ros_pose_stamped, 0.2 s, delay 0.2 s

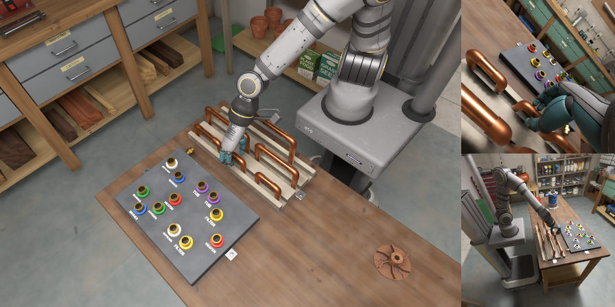R 415 -107 55, -14 0 -99, 99 1 -14, 26, tips 13 20 105, 18 58 105, 3 59 105. Base. Camera 748 269 768, -37 -45 -81, -71 70 -6
pose: {position: {x: 0.4147, y: -0.1067, z: 0.0546}, orientation: {x: -0.703, y: -0.707, z: 0.049, w: 0.050}}
gripper: {position: 0.0256}
thumb: {thumb_x: 0.0128, thumb_y: 0.0204, thumb_z: 0.1047}
index: {index_x: 0.0176, index_y: 0.0583, index_z: 0.1050}
middle: {middle_x: 0.0034, middle_y: 0.0587, middle_z: 0.1053}
base: {forward: 0.0000, left: 0.0000, turn_left: 0.000}

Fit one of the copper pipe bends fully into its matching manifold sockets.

pose: {position: {x: 0.4149, y: -0.1062, z: 0.0540}, orientation: {x: -0.703, y: -0.707, z: 0.049, w: 0.050}}
gripper: {position: 0.0086}
thumb: {thumb_x: 0.0138, thumb_y: 0.0294, thumb_z: 0.1047}
index: {index_x: 0.0176, index_y: 0.0493, index_z: 0.1050}
middle: {middle_x: 0.0034, middle_y: 0.0487, middle_z: 0.1053}
